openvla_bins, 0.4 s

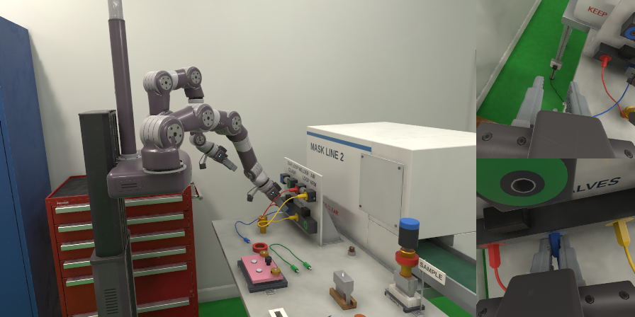R 200 218 1497, 61 75 26, 21 17 -96, 14. L -28 42 1633, 69 58 43, 42 16 -89, 33. Base. Camera 594, -3 -98 -19

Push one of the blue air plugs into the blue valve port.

128 128 128 128 128 128 1 128 134 123 128 137 130 128 128 128 128
